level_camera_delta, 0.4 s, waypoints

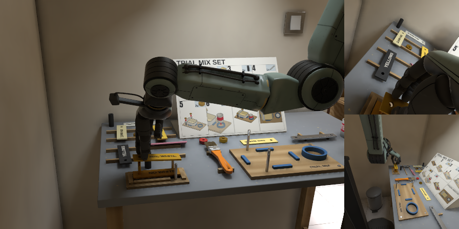R -73 383 787, -8 100 -2, -10 1 99, 15, tips 18 38 149, 31 70 150, 9 76 150, -14 52 67. Base. Camera 472, 0 33 94, 100 -1 0

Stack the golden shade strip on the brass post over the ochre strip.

R499506501500500500485t503511497i499495499m500496498r500500500 B500500500
